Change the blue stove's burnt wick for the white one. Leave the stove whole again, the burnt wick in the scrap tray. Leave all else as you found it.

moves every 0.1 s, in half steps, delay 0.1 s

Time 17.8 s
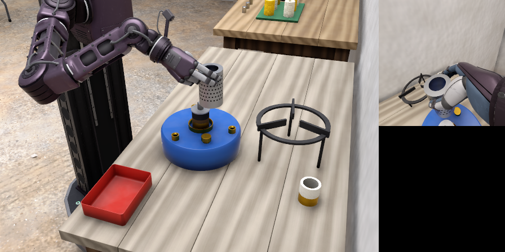C533 R510608463574561529536501407053t513506605i520572605m506573605r492535547l482534543e408610470

R551562428499512501500
R547574432499510501500
R546580435499510501500
R545582439499510501500
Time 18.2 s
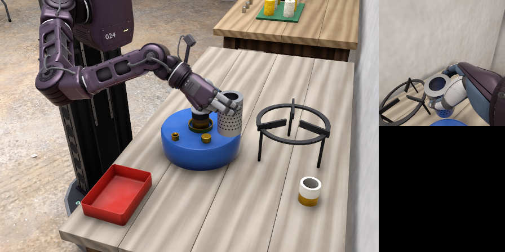C533 R522624447575562523529501404053t513506605i520572605m506573605r492535547l482534543e416614472

R540590449499510501500
R531594459499508501500
R517588477
R506578492e512524516
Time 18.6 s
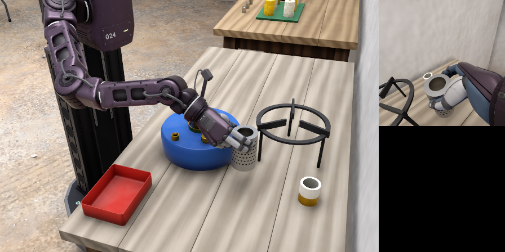C533 R527642439575563520526501403053t513506605i520572605m506573605r492535547l482534543e424619477

R500556500
R500536503
R498516504
R500504503
